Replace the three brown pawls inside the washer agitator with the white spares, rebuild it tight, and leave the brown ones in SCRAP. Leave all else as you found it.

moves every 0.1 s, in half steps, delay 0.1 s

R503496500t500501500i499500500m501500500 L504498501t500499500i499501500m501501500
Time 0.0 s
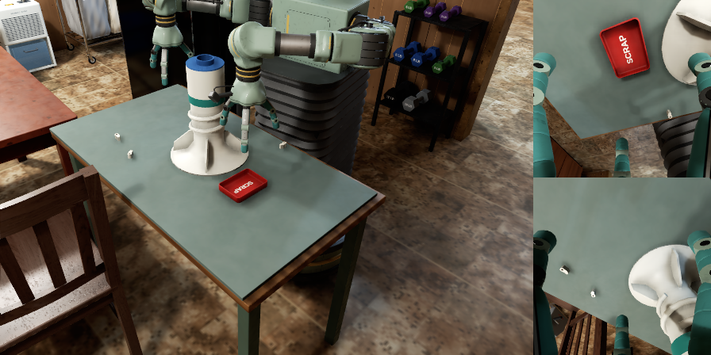C537 R424644582500600500583500445142t500418647i571541647m429541647e406604647 L491645494500600500417500555142t500582647i571459647m429459647e561589501

R507484495500496500500t500509500i492496500m508496500 L503504511500504503500t500491500i492505500m508505500
R516462485500488500500t500508502i493496503m507496503 L503514527499512507500t500488500i490506500m510506500
R527434473500476500500t500520504i474484505m526484505 L502524542499520513500t500489500i490506500m510506500
R535410461500466500500t500502499i498498499m502498499 L503532551498526517500t500492500i491505500m509505500
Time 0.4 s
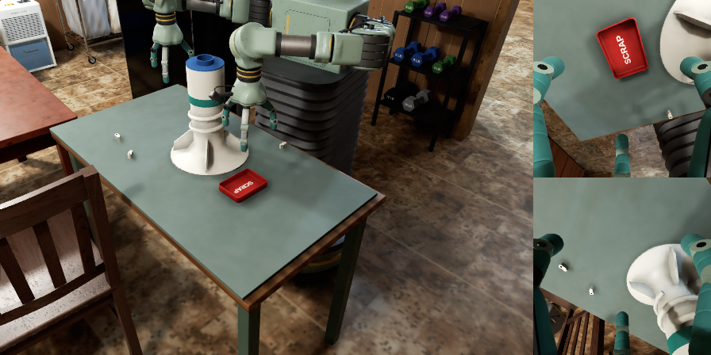C537 R425641581500600500585500448133t500426648i564537648m436537648e406603646 L490647497498600500419499558128t500572647i563464647m437464647e562589501

R540398455500456500500t500498498i503501497m497501497 L502534555498532520500t500494500i490505500m510505500
R540396455500452500500t500494497i508505496m492505496 L503536556497534521500t500495500i490505500m510505500
R539400457499450501500t500502500i497498500m503498500 L502536558496538523500t500495500i490505500m510505500
R536404460499450501500t500524502i469483500m531483500 L503534556494538524500t500493500i490506500m510506500
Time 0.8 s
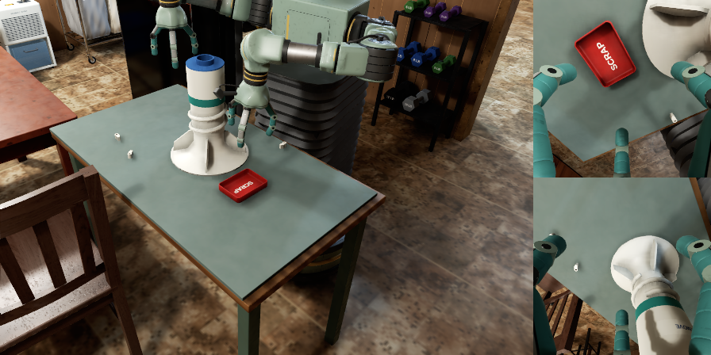C537 R431625574501600500595500470126t500428647i561535647m439535647e408592637 L490653505487599500431491572106t500564647i551470647m449470647e567595498

R536408460500450500500t500500499i501501499m499501499 L502532555493538526500t500492500i490506500m510506500
R537412458500450500500 L503532554493538526500t500492500i490506500m510506500
R538418454500450500500t500487498 L503532554490538526500t500492500i490506500m510506500
R542422449500450500500 L503532554489538525500t500492500i490506500m510506500
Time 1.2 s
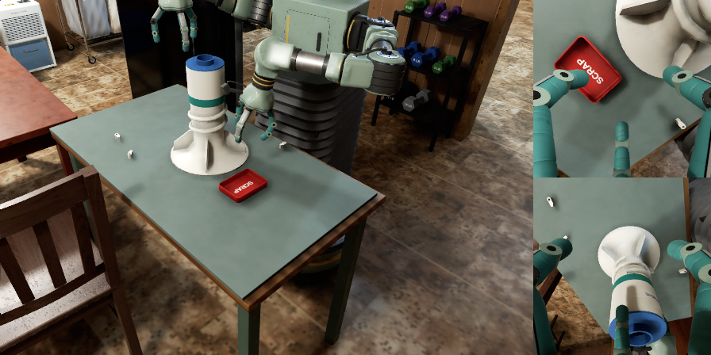C537 R437610567500600500600500498117t500431647i557533648m443533648e413579629 L490658514473596500449486585083t500555647i540477647m460477647e573602496

R548432443499450501500t500499500 L502534555487538523500t500491500i490506500m510506500
R553438438499450501500 L502534555486536525500t500489500i490506500m510506500
R561454429499450501500 L502534555486536525500t500488500i495503500m505503500
R566470420500450500500 L503536556484534524500t500488500i496503500m504503500
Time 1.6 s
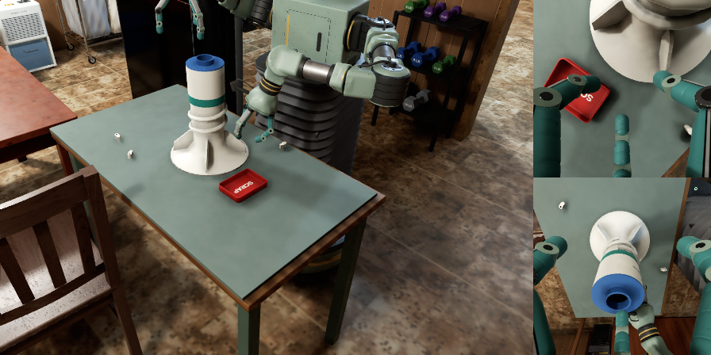C537 R444600557500600500596500527126t500429647i561535646m439535646e420569620 L489664523460592499471488595058t500544647i529483647m471483647e577609495

R570498415500452500500 L502536558484532524500t500491500i499501500m501501500
R569524417500454500500 L502536558483530522500t500489497i485509494m515509494
R556544435500464500500 L500534557484528521500t500496500i499500500m501500500
R535554461500474500500 L499530555485524516500t500489497i488507495m512507495
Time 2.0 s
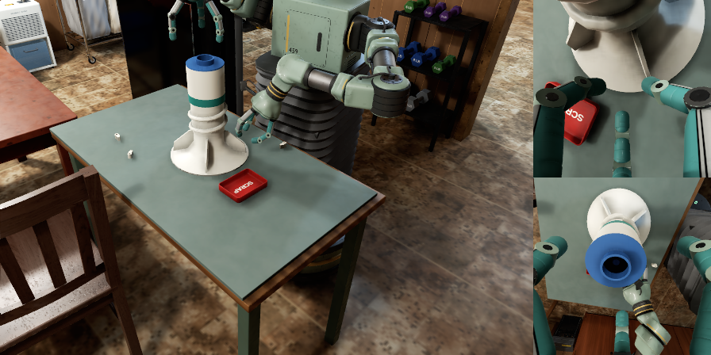C537 R455600544500600501586500552126t500429647i561535646m439535646e429564606 L489670532448586499490495599037t500531646i521488645m479488645e578616495

R515546484 L498524544489516512500t500500501i506496502m494496502
L499512528
R500510503 L501504514497504503500
L502498504
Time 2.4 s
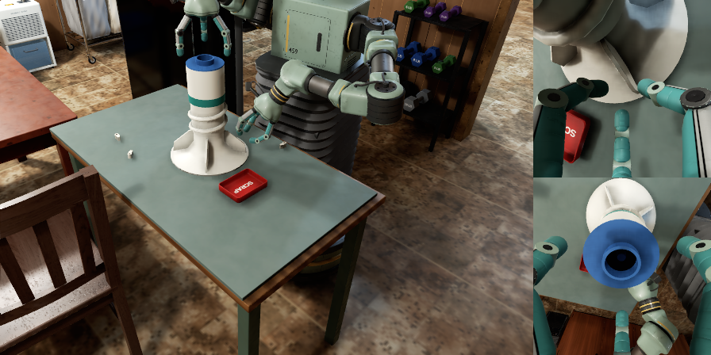C537 R458607540500600501581500559126t500429647i561535646m439535646e430569600 L488674538443582499499500600039t500529646i523486646m477486646e577621495

hold
hold
hold
hold
R502496504
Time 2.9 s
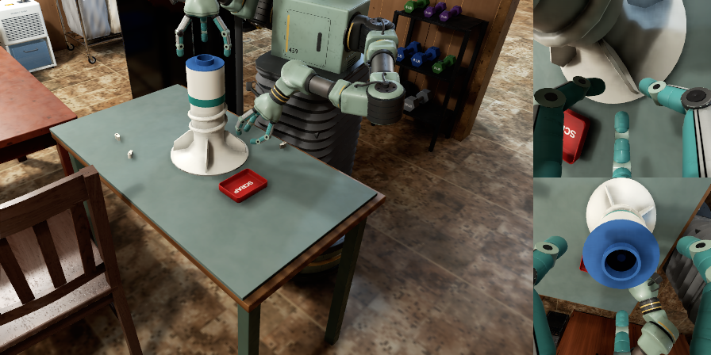C537 R458607540500600501581500559126t500429647i561535646m439535646e430569600 L488674538443582500499500600043t500529646i525485646m475485646e577621495

L501496501
hold
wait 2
R503522500497500500500 L494510500500498500500
R501552499 L486522501500496500500t500498500i498501500m502501500
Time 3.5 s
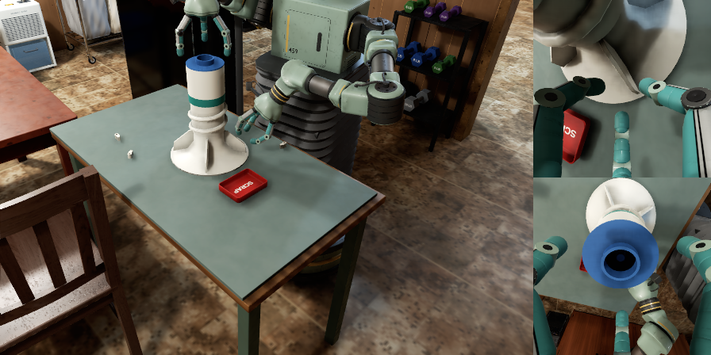C537 R458607540500600501581500559126t500429647i561535646m439535646e430569600 L488674538443582500499500600043t500529646i525485646m475485646e577621495

R501588499 L477534501t500491497i489507496m511507496
R501608499e468586485 L473540503t500498500i498501500m502501500
R501602501e472584486 L472542502t500488496i486508494m514508494
R503582503 L472540502t500503502i504498502m496498502
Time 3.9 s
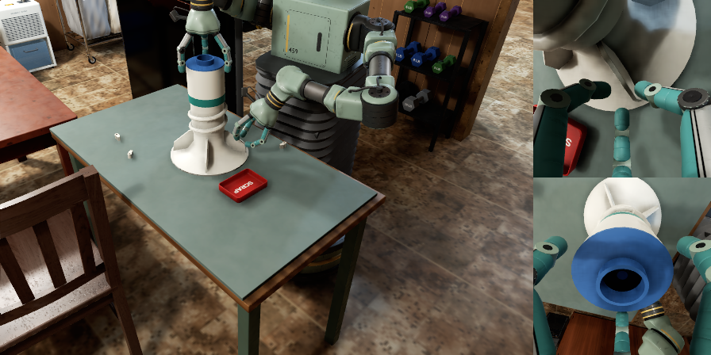C537 R458621539500600500581500559126t500429647i561535646m439535646e426578599 L485679538443582499498500600031t500524645i520488645m480488645e574624496

R503546503 L480528501
hold
hold
Lt500495500i497501501m503502501
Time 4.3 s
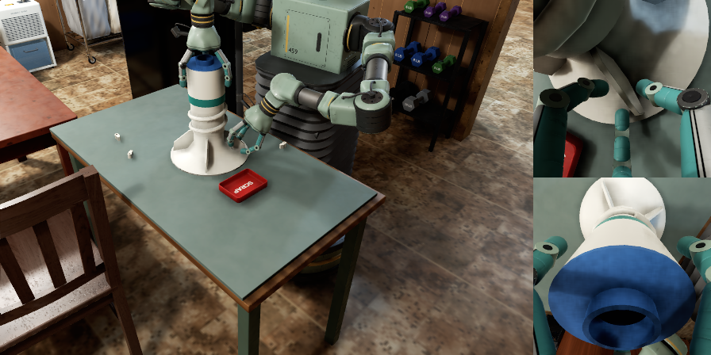C537 R458629540500600499581500559126t500429647i561535646m439535646e423586598 L481684538443582499498500600036t500526647i522487646m478487646e571628497

Li496502500
Lt500494500m504502500
Lt500495500i495503500m505503500
Lt500495500m505503500
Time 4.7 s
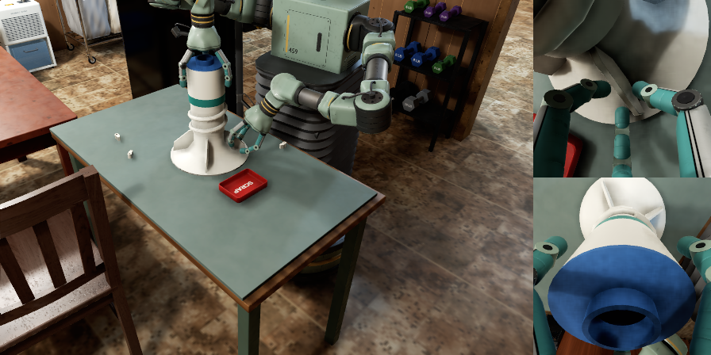C537 R458629540500600499581500559126t500429647i561535646m439535646e423587598 L481684538443582499498500600027t500521647i519489646m481489647e571629497

Lt500495500i496503500m505503500
Lt500499500i495503500m505503500
Li495503500m505503500
R501498501 Li495503500m505503500
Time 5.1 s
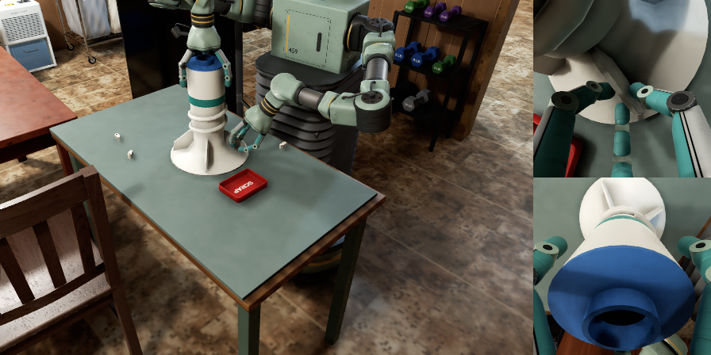C537 R458629540500600500581500559126t500429647i561535646m439535646e423587598 L481684538443582499498500600017t500518647i514492647m486492647e571629497

Li495503500m505503500
Li495503500m505503500
Li495503499m506503499
Li495503499m505503499
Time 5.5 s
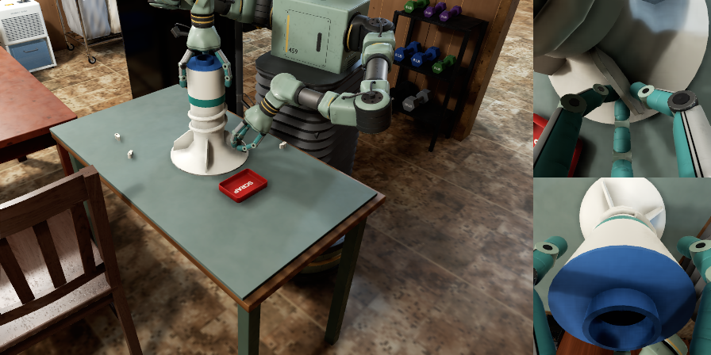C537 R458629540500600500581500559126t500429647i561535646m439535646e423587598 L481684538443582499498500600009t500518647i509495647m492495647e571629497

Lt500495498i495503497m505503497
Lt500483492i481510487m519511486
Lt500471482i468517470m532518469
Lt500463472i461521454m539521453
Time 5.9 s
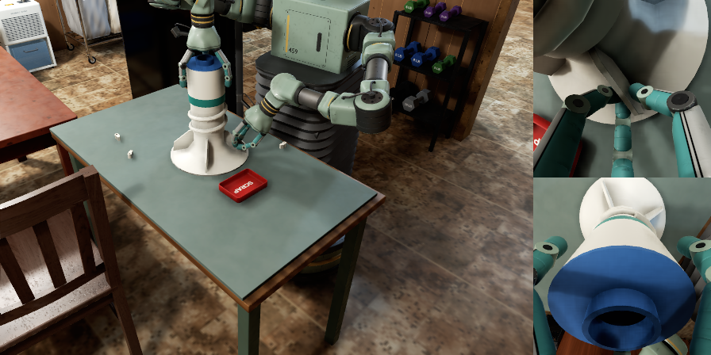C537 R458629540500600500581500559126t500429647i561535646m439535646e423587598 L481684538443582499498500600002t500516646i506498645m495499646e571629497

L501496501t500465473i462520455m539521454
Li462520456
Lt500466475
hold
Rt500506500i496498500m504498500
Rt500514500i489494500m511494500
Ri489494500m511494500 L503496503
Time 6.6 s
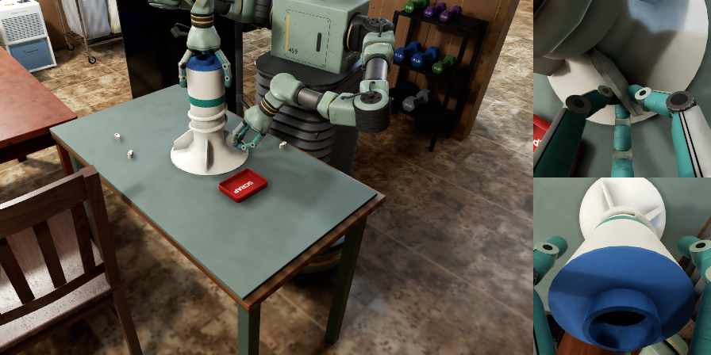C537 R458629540500600500581500559124t500430647i561535646m439535646e423587598 L481685538443582499498500600000t500514645i505499645m496499645e571629498

Ri489494500m511494500
Rt500498500i499499500m501499500
Rt500509501i480488499m521487499
Rt500528498i459476491m541476491
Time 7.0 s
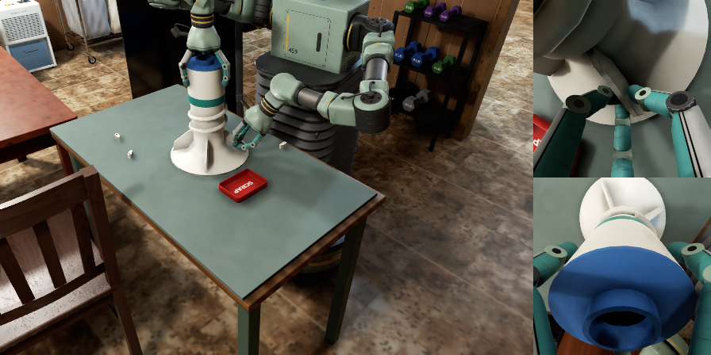C537 R458629540500600500581500559104t500440647i552530646m448531646e423587598 L481685538443582498497500600000t500514645i505498645m496498645e571629498

Rt500542493i446469480m554469480
Rt500541492
Rt500541492
R501498501
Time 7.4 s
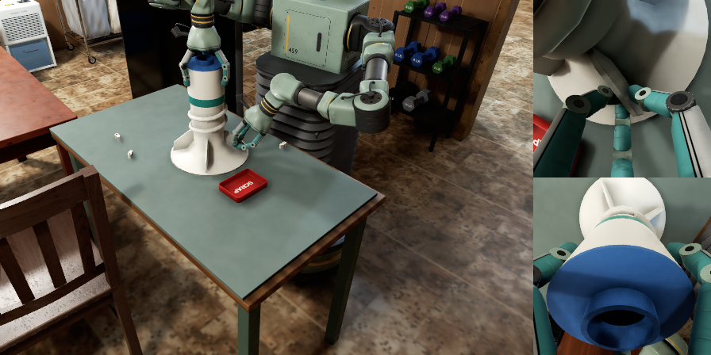C537 R459629540500600500581500559100t500441647i550529647m450529647e423587598 L481685538443582498497500600000t500514645i505498645m496498645e571629498

Rm552469480
Ri448469480
L503498503
L503500503
L503504503
L503506503
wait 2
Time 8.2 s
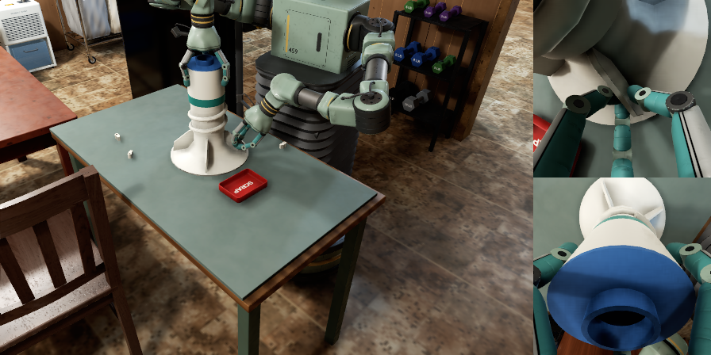C537 R459629540500600500581500559100t500442647i550529647m450529647e423587598 L481685538442582498498500600000t500514645i505498645m496498645e571629498

hold
R501496501
R501488501
R501478501
R501468501
R501460501i448468480m552468480
R503462503
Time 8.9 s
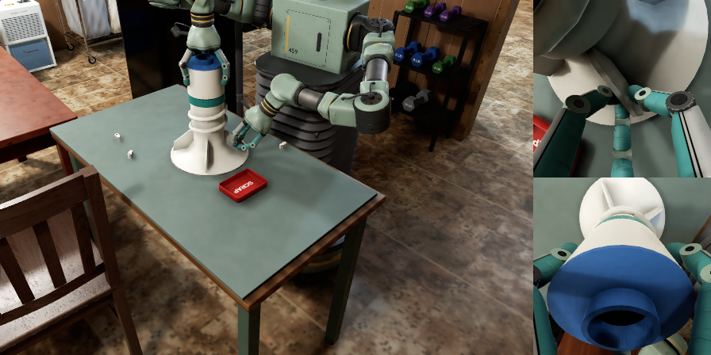C537 R458628539500600500581500559100t500442647i550529647m450529647e423585598 L481685538442582499498500600000t500514645i505498645m496498645e571629498

R503466503
hold
R501484501
hold
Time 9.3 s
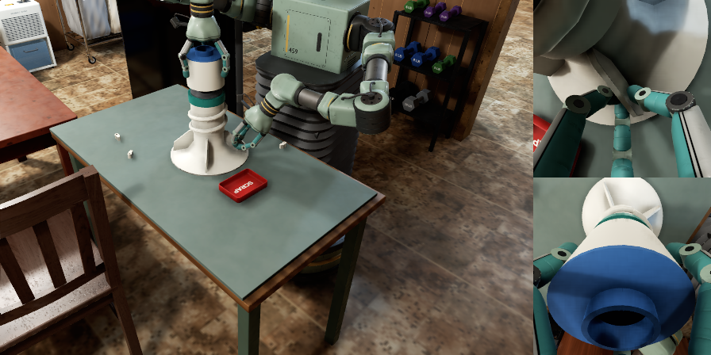C537 R459622540500600499581500559100t500442647i550529647m450529647e425581599 L481685538442582498498500600000t500514645i505498645m496498645e571629498

hold
hold
R501474501
R500450506
R490430520
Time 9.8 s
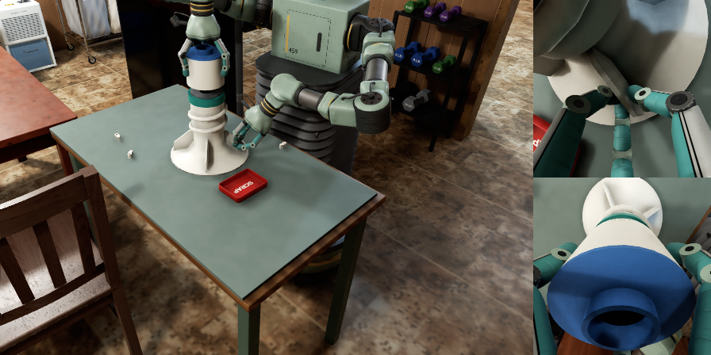C537 R458621540500600500581500559100t500442647i550529647m450529647e425581599 L481685538442582498498500600000t500514645i505498645m496498645e571629498

R478428542
R459448573i449468480m551467480
R445476598
R437518607
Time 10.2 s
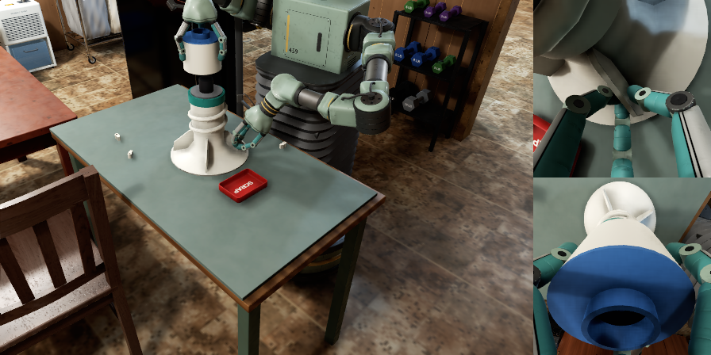C537 R454610547500600499581501559100t500441647i550529647m450529647e422573609 L481685538442581499498500600000t500514645i505498645m496498645e571629498

R441556602
R450588586
R460608572
R468620560
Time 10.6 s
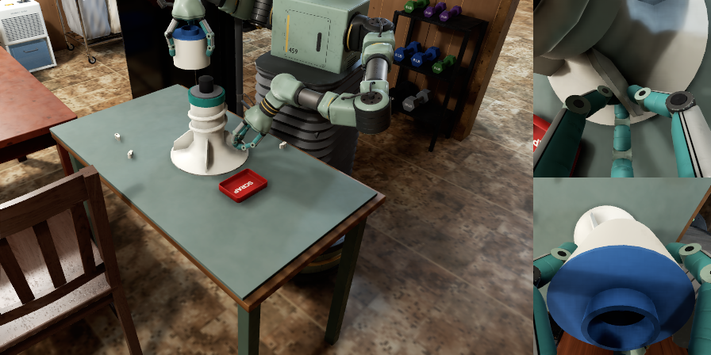C537 R445618561500600499581501559100t500441647i550529647m450528647e415580621 L481685539442582498497500600000t500514645i505498645m496498645e571629498

R473626551
R476628548
R477628547
R476628545 L503506503
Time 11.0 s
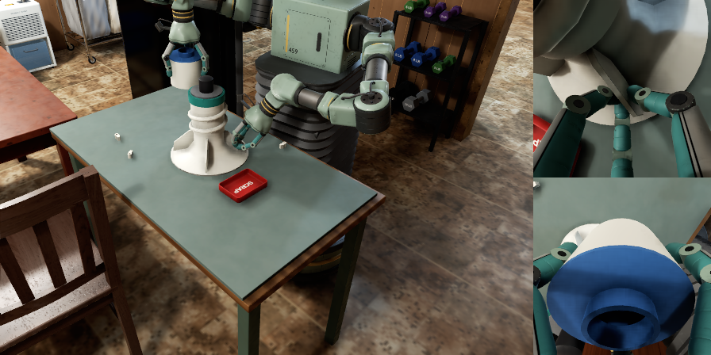C537 R440639570500600499581500559100t500441647i550529647m450528647e408594632 L481685539442582498498500600000t500514645i505498645m496498645e571629498

R477628544
R478630542i450467480
R482630538
R486622531
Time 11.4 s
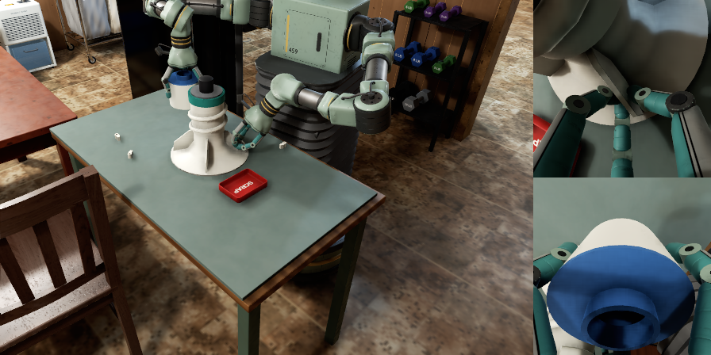C537 R435660577500600499581500559100t500441647i550528647m450528647e406607641 L481685539442582498497500600000t500514645i505498645m496498645e571629498

R491608519
R496582510
R500560506
R501532501500500500500
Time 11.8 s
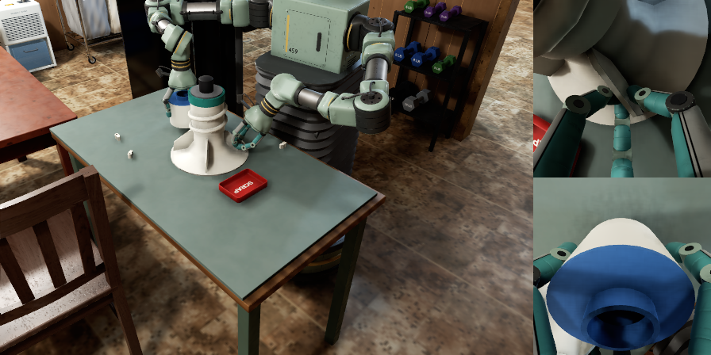C537 R433680581500600500581500559100t500441647i550528647m450528647e406617646 L481685539442582498497500600000t500513645i505498645m496498645e571629498

hold
hold
hold
R501496501
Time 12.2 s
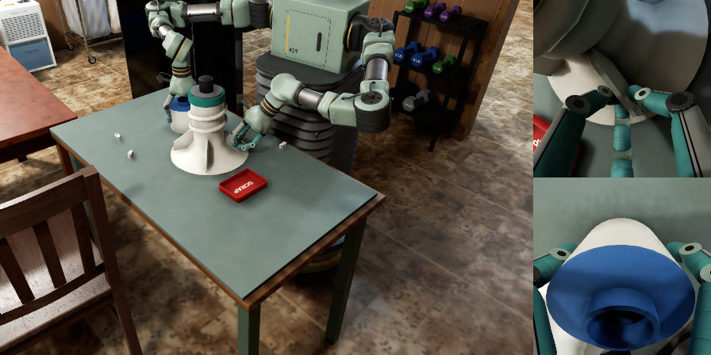C537 R433684581500600500581500559100t500441647i550528647m450528647e406619646 L481685539442582498498500600000t500513645i505498645m496498645e571629498

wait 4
Ri450467480m550466480
Li463521457m537522455
hold
Rt500529497i463475490m538475490
Rt500509500i489492500m512492500
Rt500499500i501500500m500501500
Rt500498500i502501500m498501500
Rt500497500i503502500m498502500 Li462521457m538522455
Rt500496500i503502500m497502500
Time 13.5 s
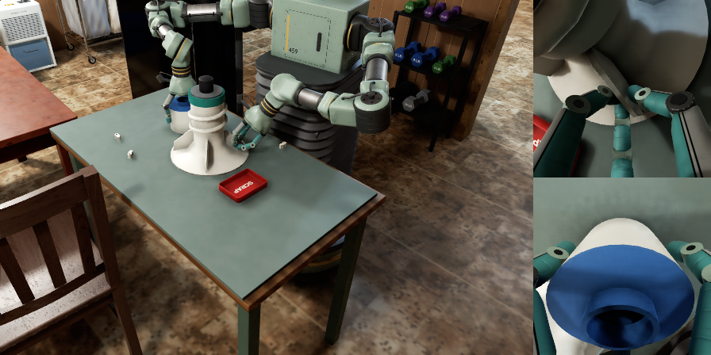C537 R433684582500600500581500559106t500438647i553529647m447530647e406619646 L481685539442582498497500600000t500514645i505498645m496498645e571629498

R503498500t500492500i508505500m492505500
Rt500494500i506504500m494504500
Rt500497500i504503500
hold
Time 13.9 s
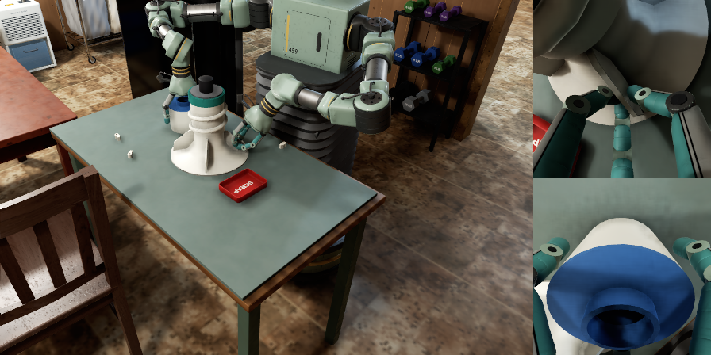C537 R433684581500600500581500559121t500431647i559534647m441534647e406619646 L481685539442582498497500600000t500514645i505498645m496498645e571629498

Rt500501500
hold
R501494501
R501476501
R503452500
R501416499
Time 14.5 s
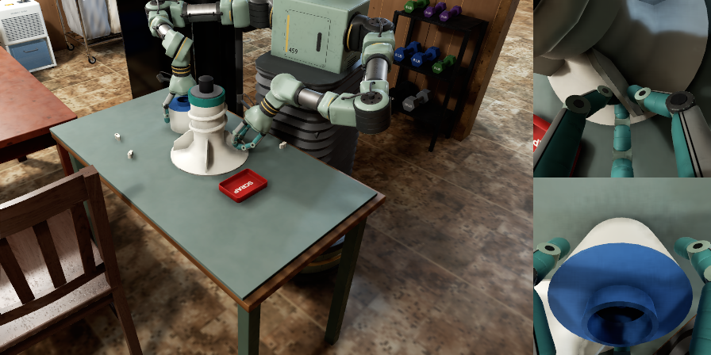C537 R433682582500600500581500559120t500432647i559534647m441534647e406619646 L481685539442582498497500600000t500514645i505498645m496498645e571629498

R503388497t500505500i496498500m504498500
R507368490t500512500i490495500m510494500
R517362478i490495500
R530366457t500508500i490494500m510494500
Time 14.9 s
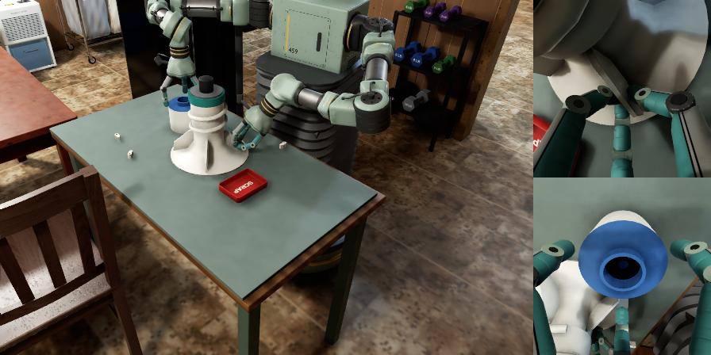C537 R433665581500600499581500558107t500439647i553531647m447531647e406611646 L481685539442582498497500600000t500514645i505498645m496498645e571629498

R542374438t500504500i490494500m510494500
R550382424t500503500i490494500m510494500
R555388415t500505500i490494500m510494500
R556390410t500507500i490494500m510494500
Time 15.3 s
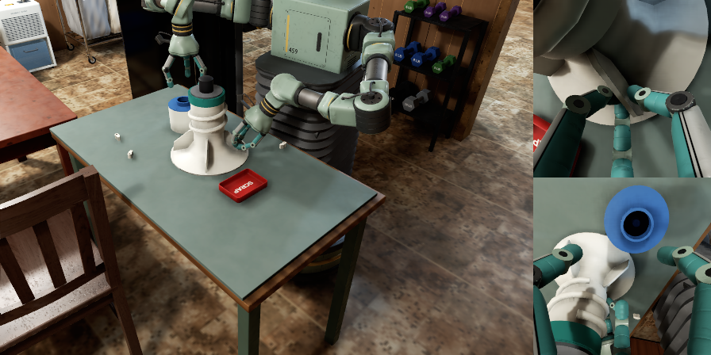C537 R439644571500600500581500559085t500446647i542524647m458524647e407600634 L481685539442582498497500600000t500514645i505498645m496498645e571629498

R557392409501500501500t500508500i491495500m509495500
R557392409t500511500i495497500m505498500
R559396410t500512500i497498500m504498500
R557406412t500505499i492496498m508496498
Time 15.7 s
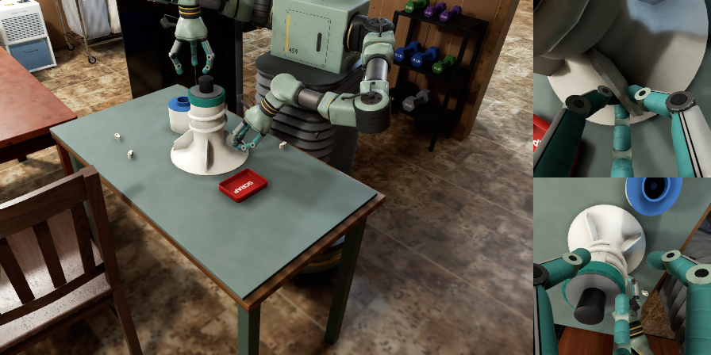C537 R450625554500600501581500559063t500458647i533519647m467519647e416584612 L481685539442582498498500600000t500514645i505498645m496498645e571629498

R555426415t500517495i476486490m524486490
R546470428t500505499i494497498m505497498
R535512446t500501501i506503502m494504502
R521546468
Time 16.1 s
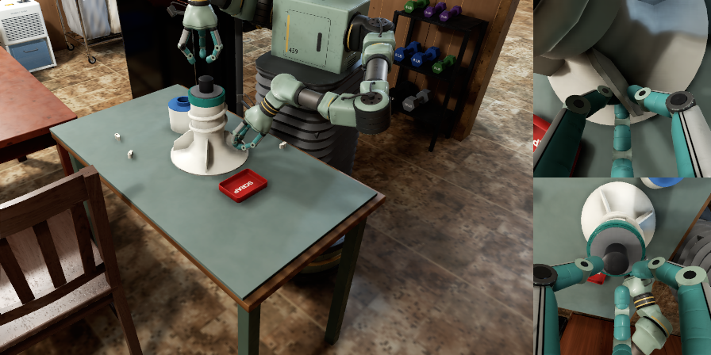C537 R457617542500600501581500559035t500469644i519511642m480511642e424577602 L481685539442581498498500600000t500514645i505498645m496498645e571629498

R510554485m491505503
R504540498
R501520501
hold
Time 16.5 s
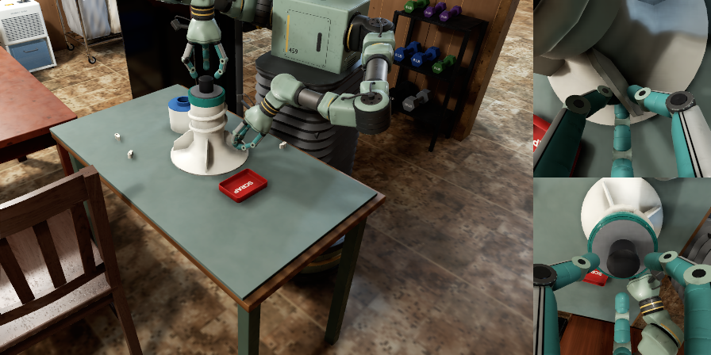C537 R459624539500600501581500559056t500464646i531518647m469518647e425582597 L481685539442581498498500600000t500514645i505498645m496498645e571629498

hold
R501500501
R499514504
R497532506499500499500
R497544506
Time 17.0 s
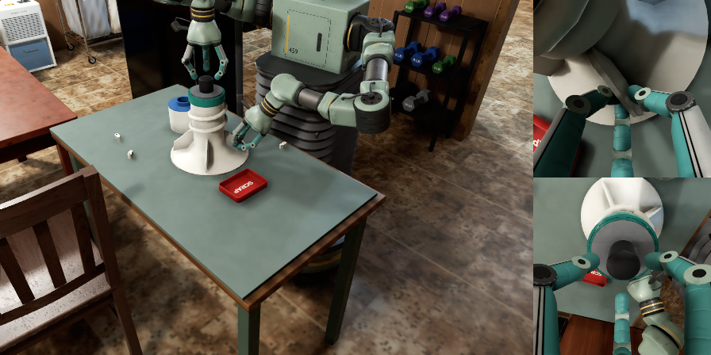C537 R459625539500600500581500559056t500464646i531518647m469518647e425583598 L481685539442581498498500600000t500514645i505498645m496498645e571629498

R500546503
R502532504
R503518503
hold
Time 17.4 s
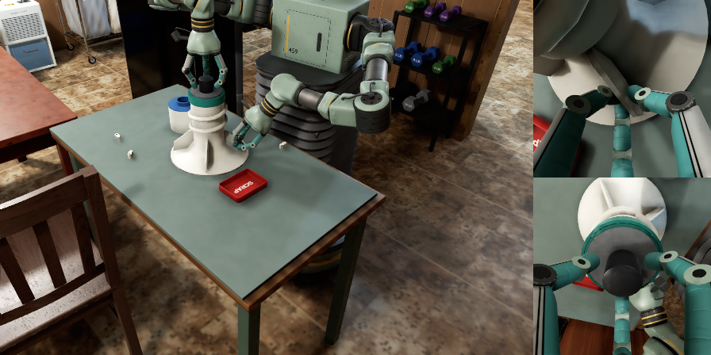C537 R459633539500600500581500559056t500464646i531518647m469518647e422588598 L481685539442582498498500600000t500514645i505498645m496498645e571629498

Rt500504500i496498500m504498500
Rt500512500i489494500m511494500
hold
Rt500504499i494496498m506496498
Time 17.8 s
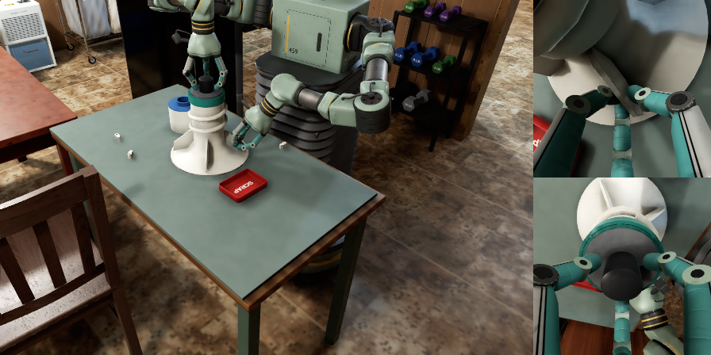C537 R459634540500600500581500559048t500468647i528516647m472516647e422589598 L481685539442581498498500600000t500514645i505498645m496498645e571629498

Rt500515494i480488490m520488490
Rt500529484i465480475m534480476
R501494501t500534480i461478469m538478470
R501486501t500527486i468481478m532482479
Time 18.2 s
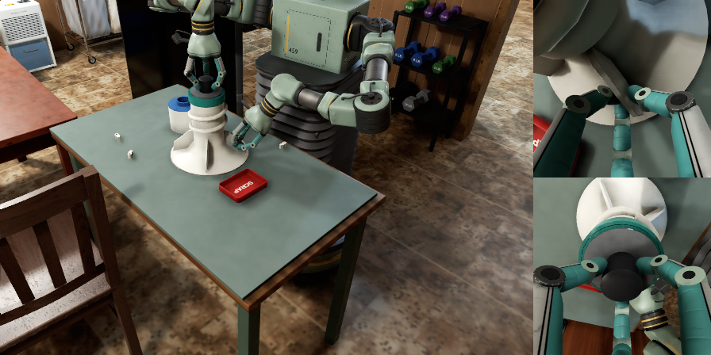C537 R459634540500600500581500559034t500474646i522513646m479512646e422589598 L481685539442581498498500600000t500514645i505498645m496498645e571629498

R501476501t500525487i469481479m531483480
R501466501t500528485i466479475m534480475
R501460501t500532481i462477470m538478470
R501466501t500527486i467480477m533481477
